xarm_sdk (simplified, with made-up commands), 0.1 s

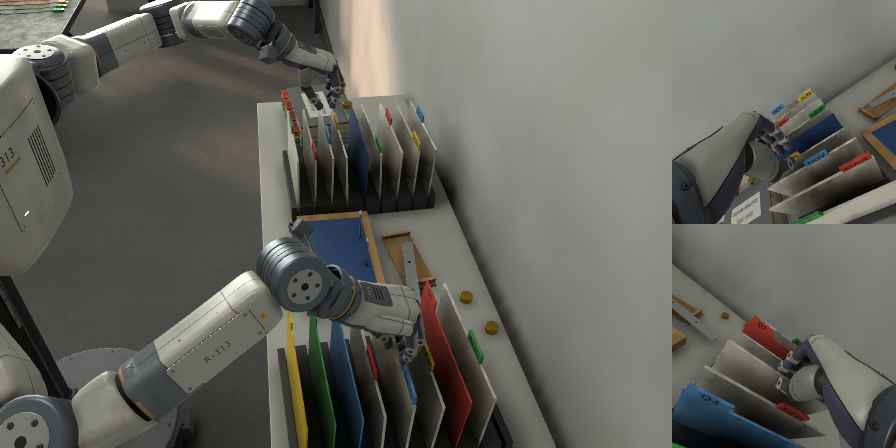R 709 -228 163, 17 4 -98, 96 22 17, 0, tips 15 40 124, 21 52 125, 4 53 125, -13 53 122, -28 51 110. L 587 335 223, 17 4 -98, -97 -19 -17, 10, tips 15 -34 124, 21 -60 125, 4 -59 125, -12 -60 122, -28 -62 109. Base. Camera 644 -739 818, -2 76 -65, 100 3 0
right.set_servo_cartesian([709.4, -227.7, 162.5, 170.0, 0.0, 102.7])
right.set_gripper_position(0)
right.move_thumb(15.3, 39.9, 124.1)
right.move_index(21.1, 52.4, 125.4)
right.move_middle(4.0, 52.8, 125.4)
right.move_ring(-12.8, 53.3, 122.1)
right.move_little(-28.0, 50.7, 109.7)
left.set_servo_cartesian([586.5, 334.8, 223.1, -170.0, 0.2, -79.0])
left.set_gripper_position(89)
left.move_thumb(15.3, -34.5, 124.4)
left.move_index(21.0, -59.8, 125.4)
left.move_middle(4.1, -59.3, 124.9)
left.move_ring(-12.5, -59.9, 121.8)
left.move_little(-27.7, -62.0, 109.3)
base.move(0.0, 0.0, 0.0)

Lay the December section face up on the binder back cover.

right.set_servo_cartesian([704.4, -220.7, 204.6, 168.3, 0.3, 103.2])
right.set_gripper_position(1)
right.move_thumb(21.1, 76.9, 102.5)
right.move_index(18.8, 31.8, 115.4)
right.move_middle(4.5, 41.3, 119.4)
right.move_ring(-12.0, 46.3, 119.4)
right.move_little(-27.0, 48.1, 108.7)
left.set_servo_cartesian([586.1, 335.1, 223.3, -170.0, 0.2, -79.0])
left.set_gripper_position(88)
left.move_thumb(15.3, -34.3, 124.4)
left.move_index(21.0, -59.1, 124.7)
left.move_middle(4.1, -58.8, 125.4)
left.move_ring(-12.5, -59.8, 121.8)
left.move_little(-27.5, -61.5, 109.3)
base.move(-0.2, -0.1, 0.0)
